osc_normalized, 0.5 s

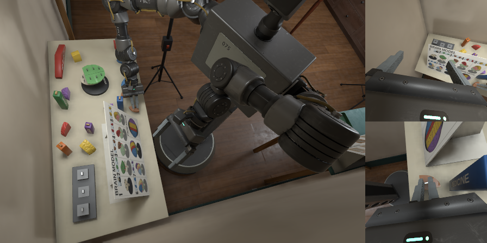R 337 -288 852, 29 58 -76, 89 -45 0, 11. L 512 60 1331, 71 -1 -71, -32 -89 -31, 110. Base. Camera 690 130 1955, -41 -15 -90, -70 68 21

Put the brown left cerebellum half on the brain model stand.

[0.002, -0.001, 0.282, -0.029, 0.025, -0.118, 1.00, 0.000, 0.000, 0.000, 0.000, 0.000, 0.000, -1.00, 0.000, 0.000, 0.000]
